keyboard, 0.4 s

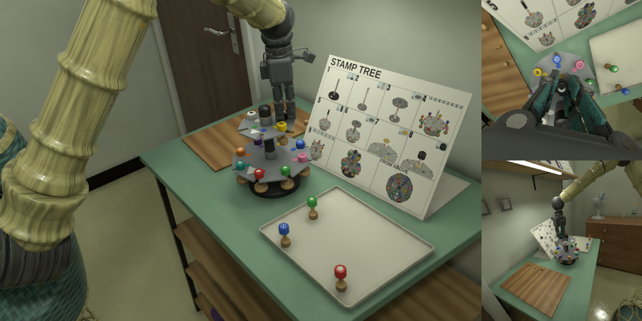R 27 567 1091, 0 100 0, -8 0 -100, 21. Base. Camera 779, -8 54 84, 99 15 0

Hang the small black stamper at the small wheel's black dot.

> f3 z10
